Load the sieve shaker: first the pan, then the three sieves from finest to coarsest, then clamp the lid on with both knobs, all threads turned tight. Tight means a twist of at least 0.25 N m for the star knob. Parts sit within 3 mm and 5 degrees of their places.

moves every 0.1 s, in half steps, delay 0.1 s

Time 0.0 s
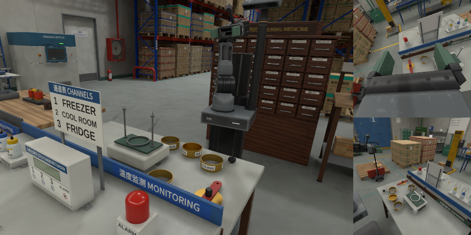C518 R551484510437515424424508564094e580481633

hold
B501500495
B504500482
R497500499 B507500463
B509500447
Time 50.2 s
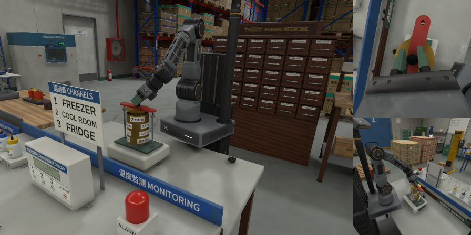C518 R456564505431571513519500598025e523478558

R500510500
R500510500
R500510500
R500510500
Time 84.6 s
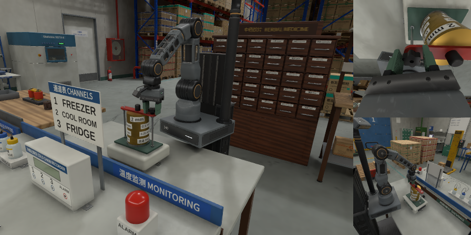C518 R477572492500600499406500535046e519478552

hold
hold
R500500500500454500500
R500500500500408500500
R500500500500392500500
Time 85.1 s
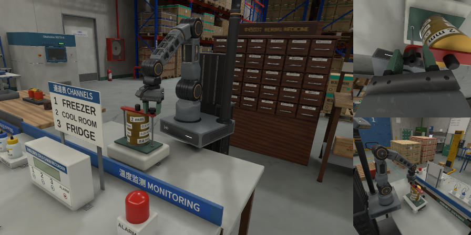C518 R477572492500600499401500513046e519478552

R500500500500392500500
R500500500500390500500
R500500500500390500500
R500500500500390500500
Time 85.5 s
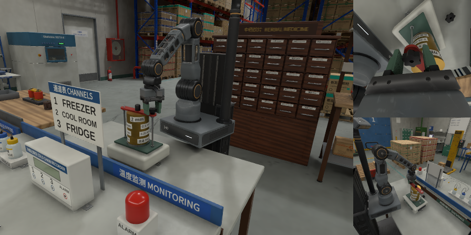C518 R477572492500600500430500429046e519478552

R500500500500390500500
R500500500499390498500
R500500500499390498500
R498500501500392500500
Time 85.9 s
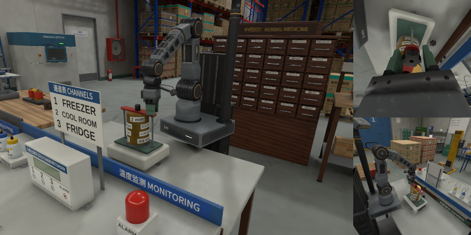C518 R477572492500600499494499400046e519478552

R498500501500392500500
R500500500500390500500
R500500500500390500500
R500500500500390500500
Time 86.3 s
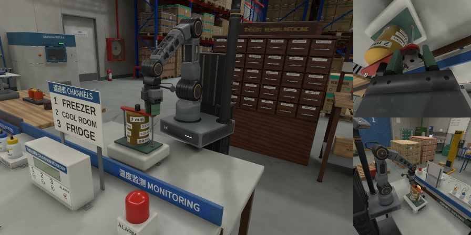C518 R477572492500600500568500427046e519478552

R500500500500390500500
R500500500500390500500
R500500500500390500500
R500500500500390500500
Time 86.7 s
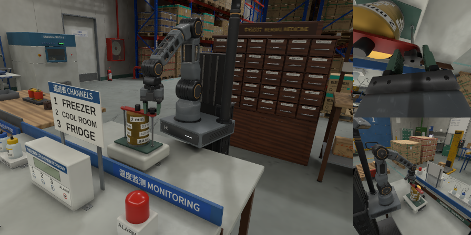C518 R477572492500600500599500510046e519478552

R500500500499390498500
R500500500499392498500
R500498500498392501500
R500498500498390501500
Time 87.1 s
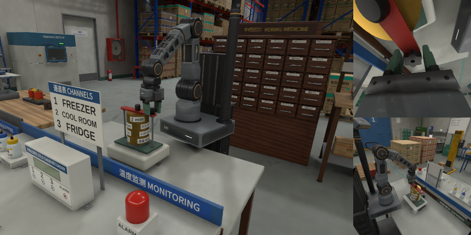C518 R477572492500600499569500572046e519478551

R500500500500390500500
R500502500500390500500
R500500500500390500500
R500498500500390500500
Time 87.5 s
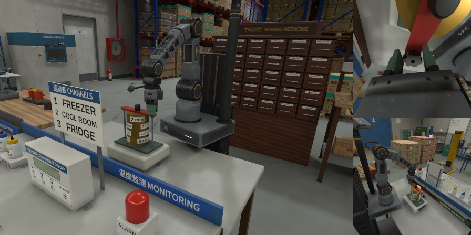C518 R477572492500600499494501600046e519478552

R500500500500398500460
R500500500500432500460
R500500500500468500460
hold
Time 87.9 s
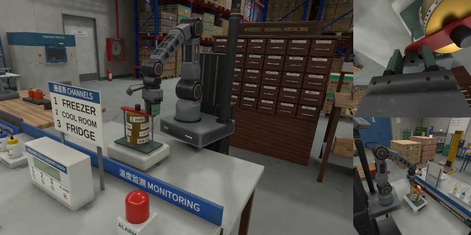C518 R477572492500600500438500578046e519478552

R500500500498498501460
R500500500498500501462
hold
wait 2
R500500500500546500500
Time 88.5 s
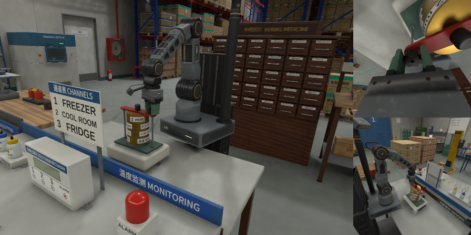C518 R477572492499600499436500577037e519478552

R500500500500592500500
R500500500500608500500
R500500500500610500500
R501500497500610500500
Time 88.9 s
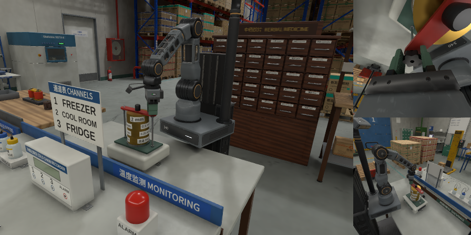C518 R477572493499600500483500599037e519478552

R501500497500610500500
R501500497500610500500
R501500497500610500500
R501500497500610500500
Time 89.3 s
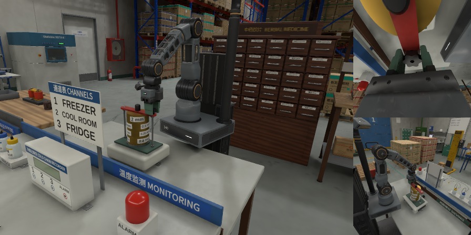C518 R477572493500600500561500579037e519478552

R500500496500610500500
R498500496500610500500
R498500496500608500500
R498500496500608500500
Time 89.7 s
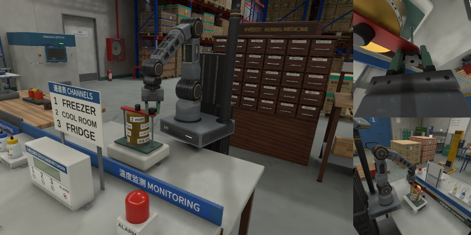C518 R478572493500600500600500500037e519478552

R498500496500610500500
R498500496500610500500
R498500496500610500500
R496500497500610500500
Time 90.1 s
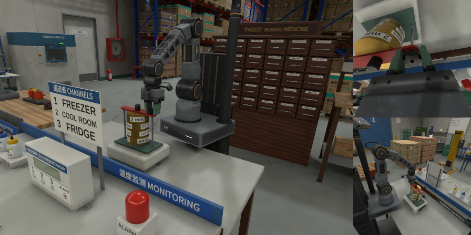C518 R478572493500600499576500435037e519478552

R496500497500610500500
R496500497500610500500
R496500497500610500500
R496500497500610500500
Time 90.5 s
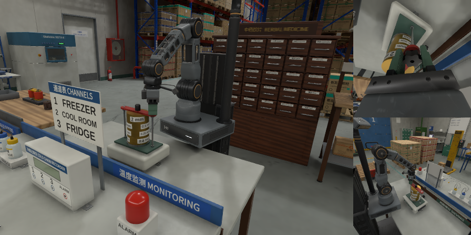C518 R478572493500600499505499400037e519478552

R497500499500606500500
R497500499500582500500
R500500500500476500500
hold
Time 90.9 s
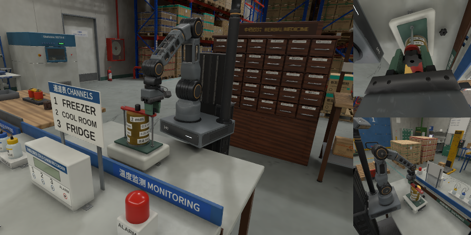C518 R478572493500600499440499420038e519478552

hold
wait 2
R500500500500498500519
hold
hold
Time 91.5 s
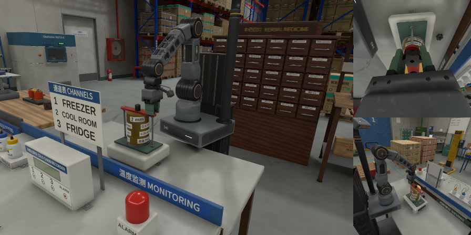C518 R478572493499600499458499409036e519478552

hold
hold
hold
hold
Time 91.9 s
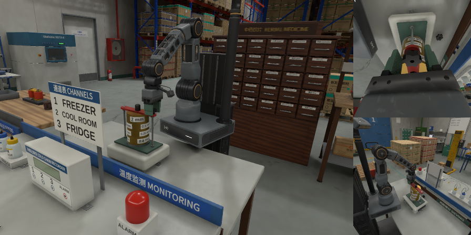C518 R478572493499600499458499409055e519478552

hold
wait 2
R500488500
R497476499
R491460496500496500500
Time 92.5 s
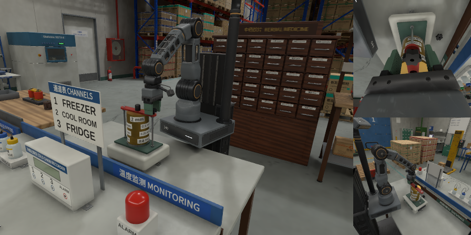C518 R478570492499600499458499409055e520477553

R478452488500486500500
R452460472499462498500
R429478457501438497500
R417504448501424497500
